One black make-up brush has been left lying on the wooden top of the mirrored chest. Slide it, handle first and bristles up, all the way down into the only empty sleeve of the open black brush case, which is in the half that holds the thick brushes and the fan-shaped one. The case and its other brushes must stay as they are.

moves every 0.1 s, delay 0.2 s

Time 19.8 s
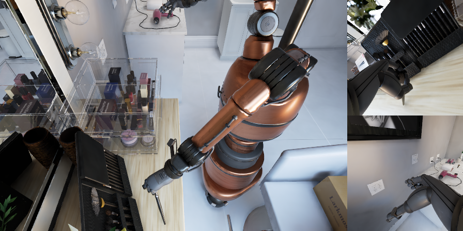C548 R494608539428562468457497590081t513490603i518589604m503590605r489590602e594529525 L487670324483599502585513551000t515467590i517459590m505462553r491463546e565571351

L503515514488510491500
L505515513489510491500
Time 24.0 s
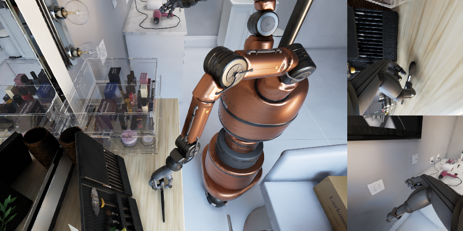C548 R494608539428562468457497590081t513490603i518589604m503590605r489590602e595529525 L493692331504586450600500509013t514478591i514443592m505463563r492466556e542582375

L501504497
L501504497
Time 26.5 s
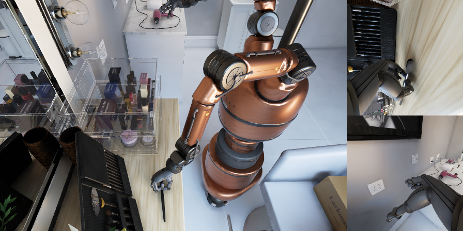C548 R494608539428562468457497590081t513490603i518589604m503590605r489590602e595529525 L493694330504586450600500509001t515472590i516453591m505463559r492466553e542584374

hold
Lr500499499
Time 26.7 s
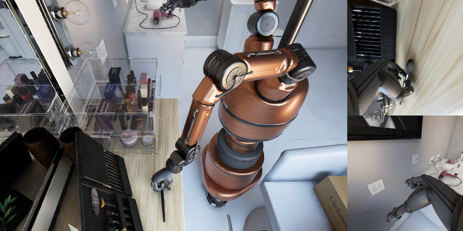C548 R494608539428562468457497590081t513490603i518589604m503590605r489590602e595529525 L493694330504586450600500509002t514473590i516453591m505463558r492466552e542584374

hold
L501497500t501495499i501504498m500500499r500499499
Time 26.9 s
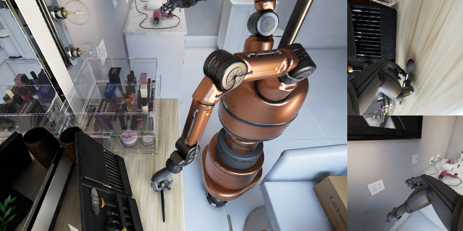C548 R494608539428562468457497590081t513490603i518589604m503590605r489590602e595529525 L493694330504586450600500509002t514472590i516453591m505463557r492466551e542584374

L503492500501499501500i501505498m500499498r500499498
L504486500502497502500m500500498
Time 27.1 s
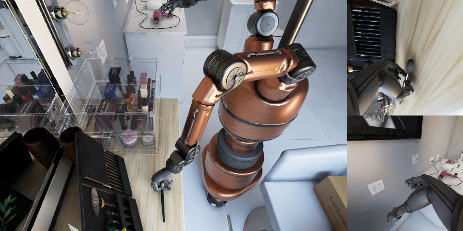C548 R494608539428562468457497590081t513490603i518589604m503590605r489590602e595529525 L493694330504586450600500509002t514472590i516453591m505463556r492465550e542584374

L503482499503494505500t501495498i501506497m500500498r500499498
L502479499505491507500m500499498r500499498
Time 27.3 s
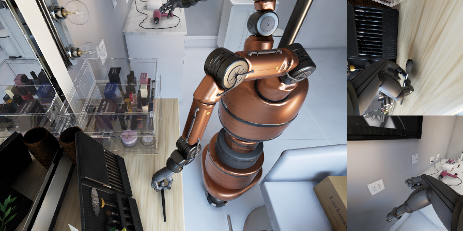C548 R494608539428562468457497590081t513490603i518589604m503590605r489590602e595529525 L494692330504587451599501510001t515472590i516453591m505463555r492465549e543583373

L500476497507488509500
L497473496508487510500
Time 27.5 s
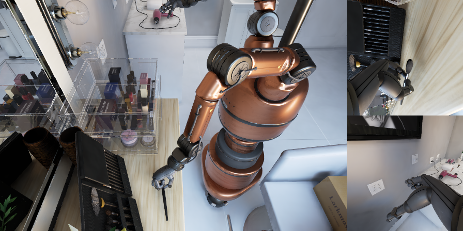C548 R494608539428562468457497590081t513490603i518589604m503590605r489590602e595529525 L495688330503588453599505515001t515472590i516453592m505463554r492464548e544579373

L495471496508487510500
L493470496508487511500
